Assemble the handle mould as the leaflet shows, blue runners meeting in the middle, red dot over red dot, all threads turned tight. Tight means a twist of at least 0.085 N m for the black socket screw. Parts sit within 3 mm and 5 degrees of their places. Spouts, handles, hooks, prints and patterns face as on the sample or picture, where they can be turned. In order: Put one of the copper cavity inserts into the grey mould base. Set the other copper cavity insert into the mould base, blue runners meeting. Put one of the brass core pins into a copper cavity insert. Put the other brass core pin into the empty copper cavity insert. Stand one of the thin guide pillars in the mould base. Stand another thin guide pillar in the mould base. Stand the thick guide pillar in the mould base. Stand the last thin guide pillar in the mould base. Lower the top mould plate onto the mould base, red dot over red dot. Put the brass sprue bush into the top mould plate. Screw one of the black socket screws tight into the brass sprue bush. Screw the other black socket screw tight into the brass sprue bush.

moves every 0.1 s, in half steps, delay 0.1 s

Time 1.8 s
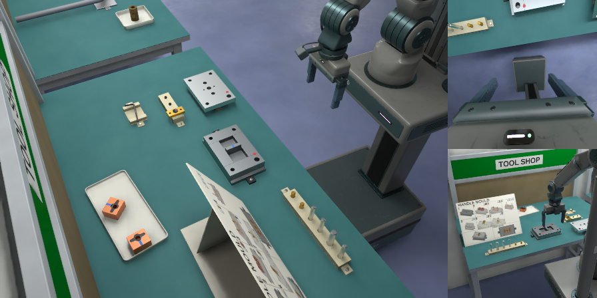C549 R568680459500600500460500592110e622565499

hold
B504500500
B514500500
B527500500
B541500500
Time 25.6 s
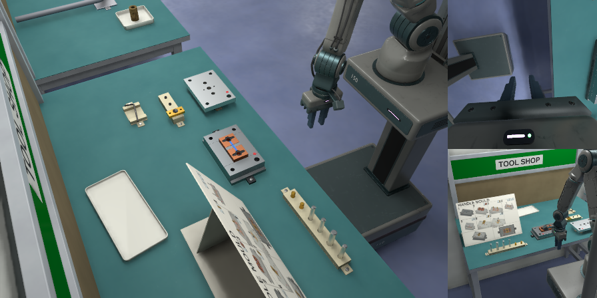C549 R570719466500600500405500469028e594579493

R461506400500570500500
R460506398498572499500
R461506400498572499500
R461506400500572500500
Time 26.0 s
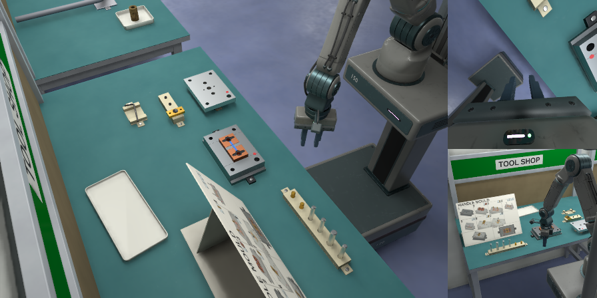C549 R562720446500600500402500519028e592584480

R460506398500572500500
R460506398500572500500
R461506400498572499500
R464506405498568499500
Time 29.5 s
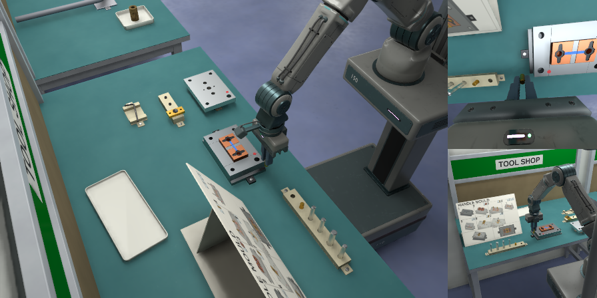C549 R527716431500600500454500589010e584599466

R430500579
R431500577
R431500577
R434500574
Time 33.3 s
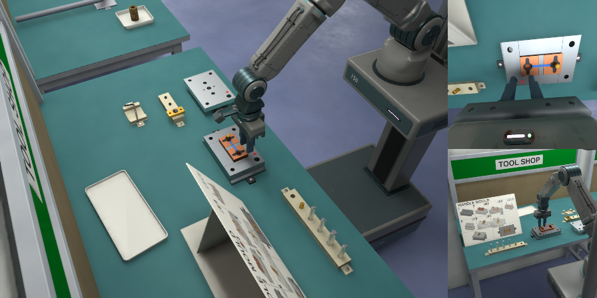C549 R518717441500600500454500589026e577601472

R574502414
R574502414
R574500414
R574502414
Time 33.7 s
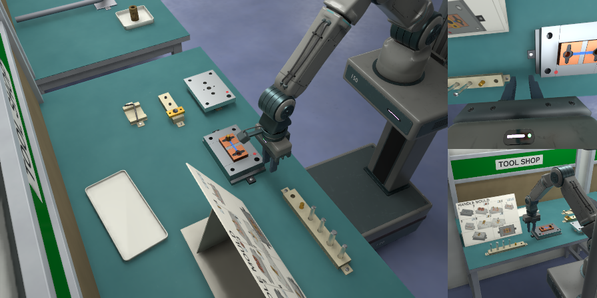C549 R533717423500600500454500589026e585600463

R574506414
R569512419
R552524439
R532532464
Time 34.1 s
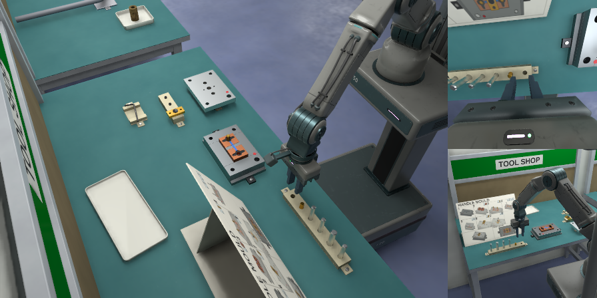C549 R548718405500600500454500589026e593601453

R513526485
hold
hold
hold
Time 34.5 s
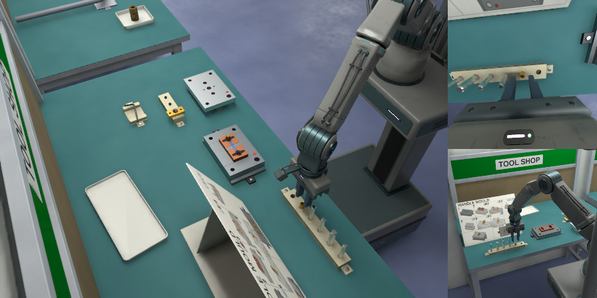C549 R552723400500600500454500589026e595604449

hold
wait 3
R498516499
R498530499
R500538500
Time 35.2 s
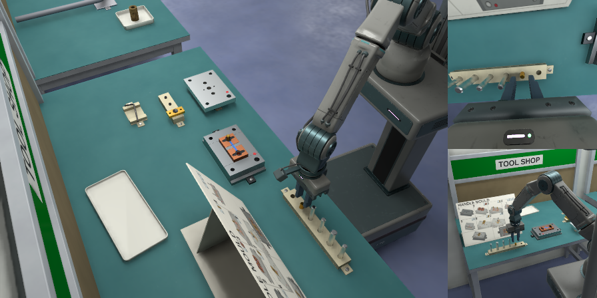C549 R552725400500600500454500589026e594605449

R500532500
R502520501
hold
hold
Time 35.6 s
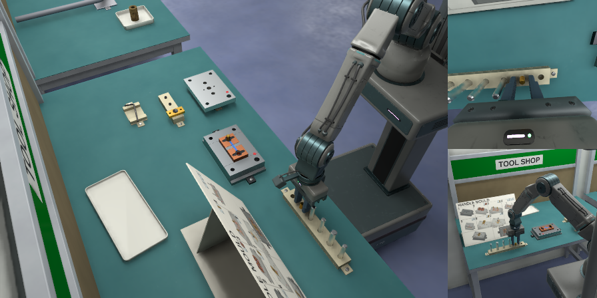C549 R552730400500600500454500589026e593609447

R500498500500500500474
hold
hold
R499500502
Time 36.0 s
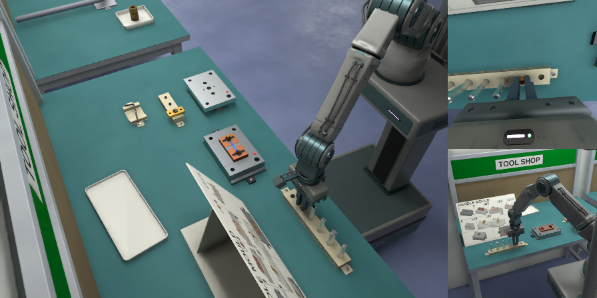C549 R552730400500600500454500589010e593609447

hold
hold
R500500500
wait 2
R499476502
R494450506
R473434525
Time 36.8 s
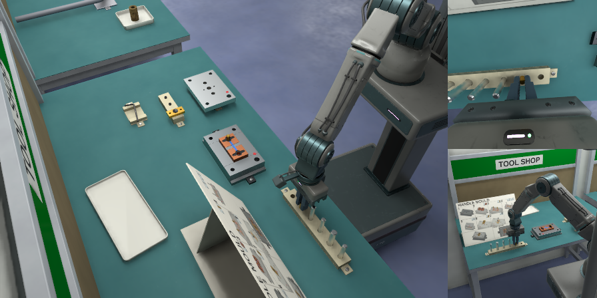C549 R552729400500600500454500589010e593608447

R451440550
R433460568
R427480576
R424494579
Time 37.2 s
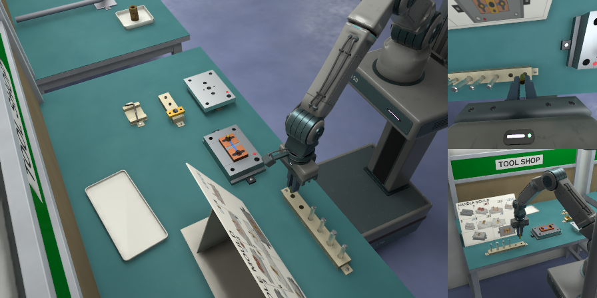C549 R543717409500600499454501589010e591601455

R423498581502500501500
R423500581
R422500579
R422500579
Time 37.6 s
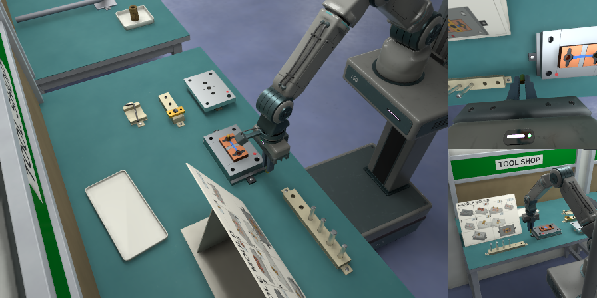C549 R527716425500600500454500589010e583601464

R426500578
R439500563
R454498547
R478500525
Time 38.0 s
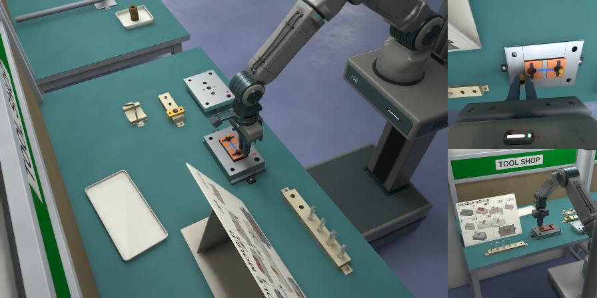C549 R512716441500600500454500589010e575604473

R493500508
hold
hold
hold
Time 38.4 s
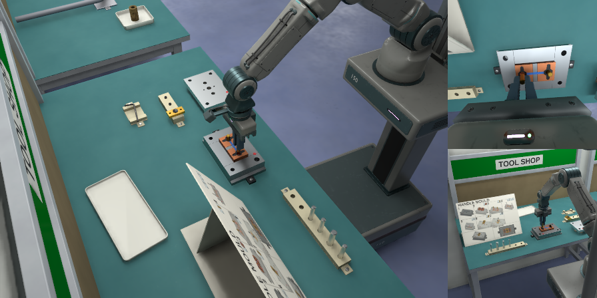C549 R510716444500600500454500589010e573605474

R500506500
R500512500
R500520500
R500524500
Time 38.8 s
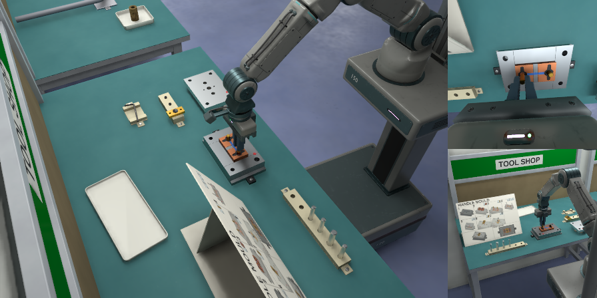C549 R510718444500600500454500589010e573606474

R500528500
R500528500
R500532500
R500530500
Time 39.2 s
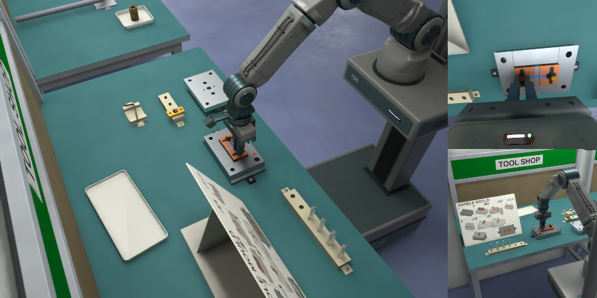C549 R510722444500600500454500589010e571608473

R500526500
hold
hold
R500514500
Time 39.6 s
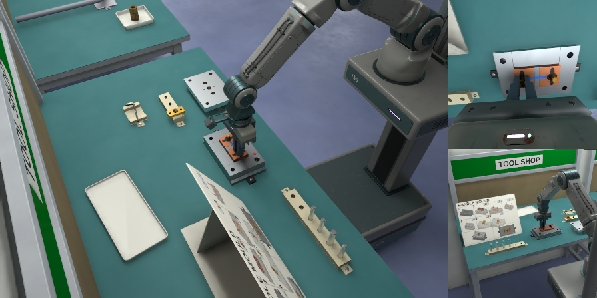C549 R510723444500600500454500589010e571609473

R500502500501500498516
R500500500
hold
R502498501
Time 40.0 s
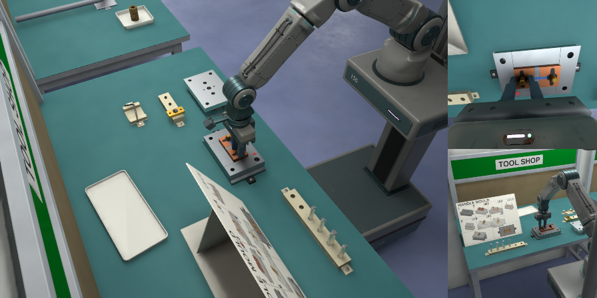C549 R510723444501600500454500589026e571609473

hold
R500498500
hold
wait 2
R503478497
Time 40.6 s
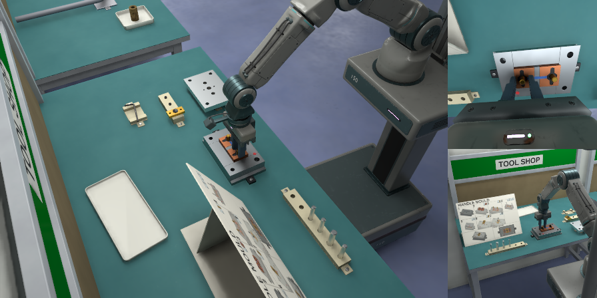C549 R510723444500600500454500589026e571608473

R510458488
R532454464
R554468441
R567482424
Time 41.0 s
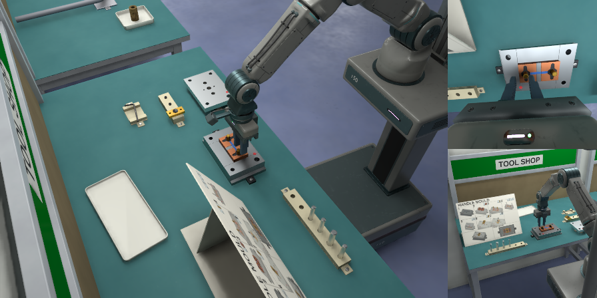C549 R512716441500600500454500589026e574604473

R569490423
R572496422
R570498421
R570498421
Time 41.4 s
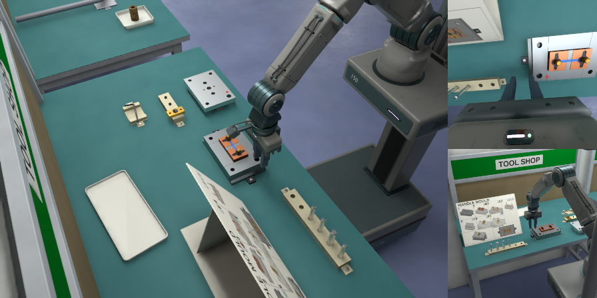C549 R526714425500600500454500589026e583601465

R570498423
R570498423
R570498421
R570498423
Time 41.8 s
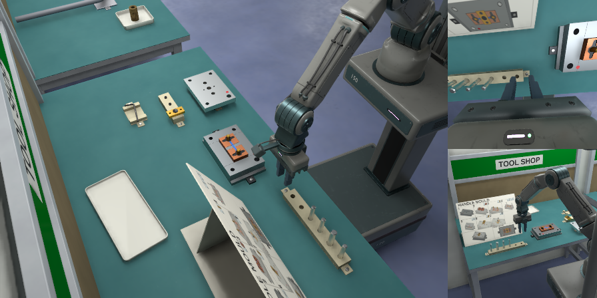C549 R541713409500600500454500589026e591600456

R566496426
R554496439
R539498455
R519500479
